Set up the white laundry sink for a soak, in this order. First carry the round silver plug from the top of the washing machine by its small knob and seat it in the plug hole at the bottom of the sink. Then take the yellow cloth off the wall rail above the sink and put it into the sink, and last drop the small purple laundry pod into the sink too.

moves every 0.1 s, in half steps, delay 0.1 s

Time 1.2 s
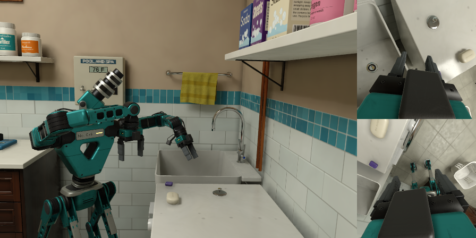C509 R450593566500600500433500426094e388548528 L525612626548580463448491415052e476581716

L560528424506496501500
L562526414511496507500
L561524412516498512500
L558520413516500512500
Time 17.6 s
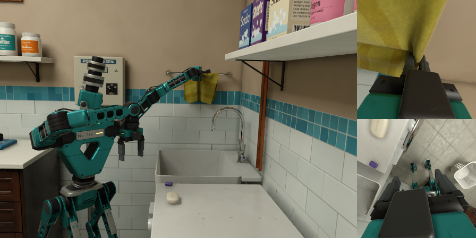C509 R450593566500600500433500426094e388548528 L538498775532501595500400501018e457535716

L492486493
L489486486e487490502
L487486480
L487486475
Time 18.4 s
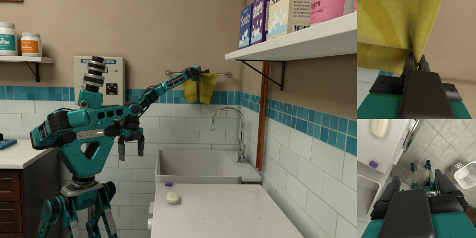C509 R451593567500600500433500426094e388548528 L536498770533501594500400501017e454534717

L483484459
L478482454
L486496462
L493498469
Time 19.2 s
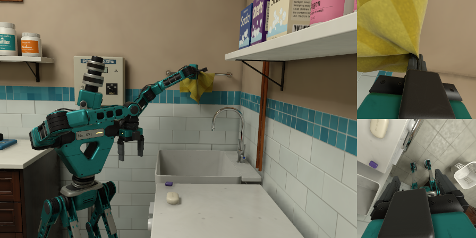C509 R450593566500600500433500426094e388548528 L532495759533500595500400500006e451532718

hold
L495508475500502508500
L488518448497504518500e484488497
L480526421495504525500e481480492
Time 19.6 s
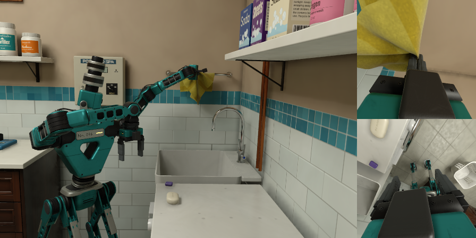C509 R450593566500600500433500426094e388548528 L531497753534502594506400500006e449531718

L475534403494506534500e484478489
L476548393494510540500e487480488
L476560391493512546500
L479574396496518549500
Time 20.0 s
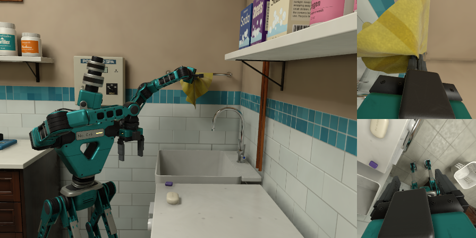C509 R450593566500600500433500426094e388548528 L525507731538516591535406502006e446527715

L484588406497526551500
L490602420497532553500e500514515
L496612430497538553500e490508514
L501620442499542552500e488516519
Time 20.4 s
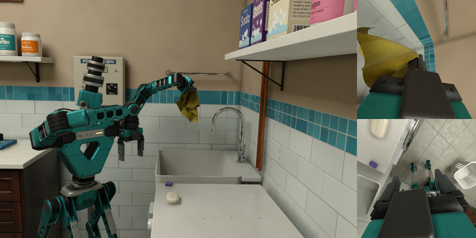C509 R450593566500600500433500426094e388548528 L522529712549534580567427490006e445529718

L504624451500544550500e485516521
L507630456500546550500e491522522
L504628457498546549500e505536526
L502628457498548549500e513544527
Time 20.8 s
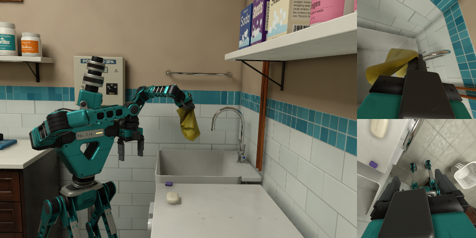C509 R450593566500600500433500426094e388548528 L523557701558554562581456463006e444534723

L502626457500548548500
L500626458501546546500
L499628460500544544500
L500626465501542538500
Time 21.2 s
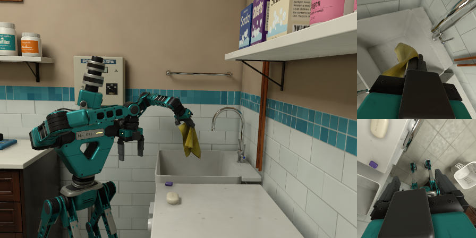C509 R450593566500600500433500426094e388548528 L523585692554574542573484434006e448544727

L500626466500540534500
L501624469500538527500
L502624473501536523500
L501624475501534519500
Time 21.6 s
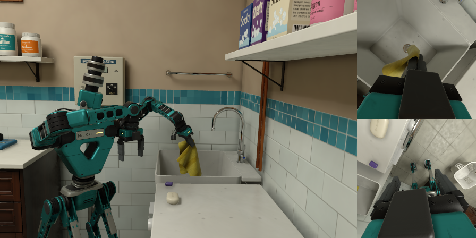C509 R450593566500600500433500426094e388548528 L523613685546584528553499415006e455550727

L502624478498532514500
L504624480497530510500
L503624484498528506500
L505624485499526504500
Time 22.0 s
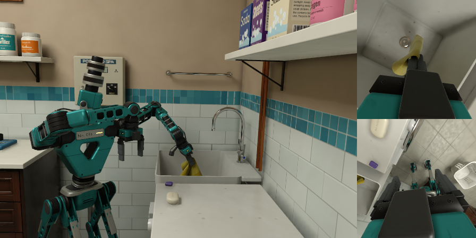C509 R450593566500600500433500426094e388548528 L524641681544588517531502405006e463558725

L505624485497526503500
L505624485497526503500
L505622485497526503500
L504614487499526504500
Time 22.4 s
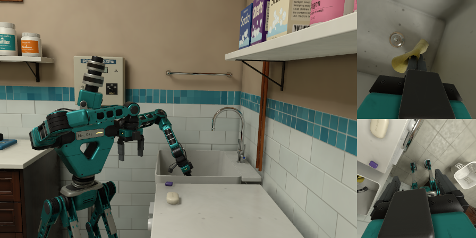C509 R450593566500600500433500426094e388548528 L525669677544590506512501401006e470573721

L503602488499522502500
L503576490498516501500
L502548494499510502540
L501522498500506500540
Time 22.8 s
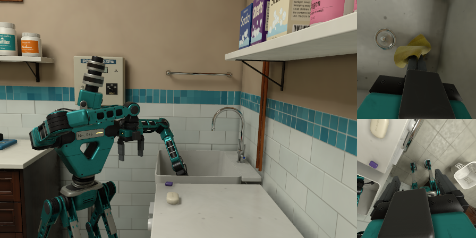C509 R450593566500600500433500426094e388548528 L526687675542591500498500400008e474584718

L500506500500502500540
L500500500500500500538
hold
hold
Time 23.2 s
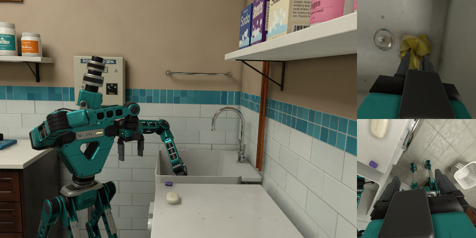C509 R450593566500600500433500426094e388548528 L525688675542591499497500400044e474585718

hold
hold
hold
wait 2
L500476500
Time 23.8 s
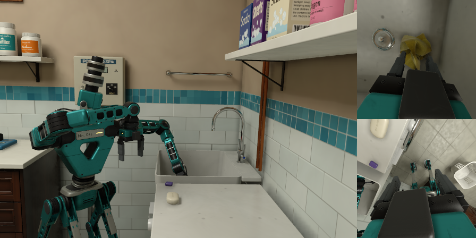C509 R450593566500600500433500426094e388548528 L525688675542591499497500400055e474585718

L500450500
L502422499
L504404495499500502507
L508392494
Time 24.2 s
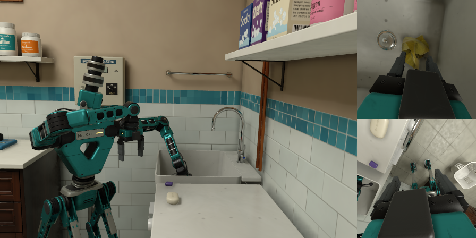C509 R450593566500600500433500426094e388548528 L526675674542591499497500400055e471574721

L513386491501502504500
L515386490502502509500
L519386487501502511500
L520386483501502511500
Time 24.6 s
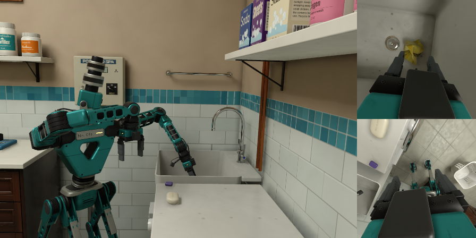C509 R450593566500600500433500426094e388548528 L528649672538592499496501400062e466563723

L517388478501504511500
L506396464500504515500
L493404448499504516500
L472424427501504517500
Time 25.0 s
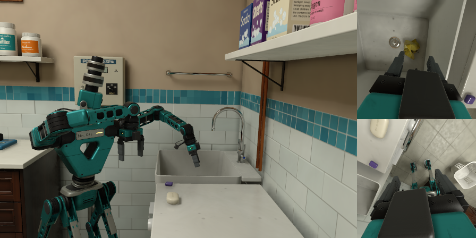C509 R450593566500600500433500426094e388548528 L531625666529596498493500400062e468566722

L453448413503504518500
L444470406503502518500e567616422
L438488400501502517500e559576413
L433498397502504515500e549536419
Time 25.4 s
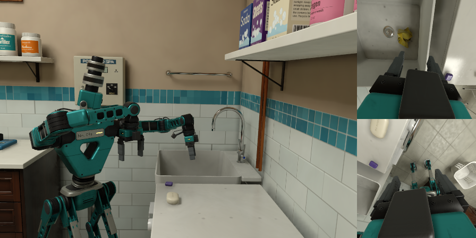C509 R450593566500600500433500426094e388548528 L520614647516599499490500401062e482587707

L433506397502504515500e544506423
L434514399500504513500e537496425
L435520401500502513500e531490430
L439524409499502510500e526482435
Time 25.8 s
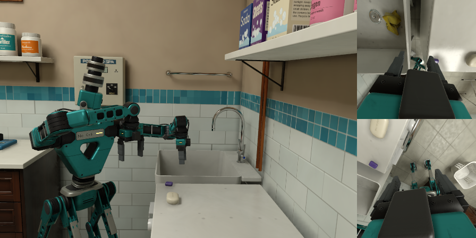C509 R450592566500600500433500426094e388548528 L505616624506600500486501401062e490587690

L450524423500502508500e520484441
L463520443e513492458
L475516463
L489510482498500501500
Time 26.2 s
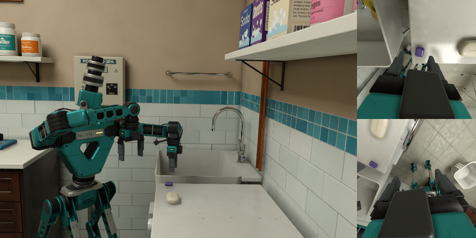C509 R450593566500600500433500426094e388548528 L495620610501600501485501401062e493586680

hold
L500500500
hold
L500502500500500500497
L496516501500502500500
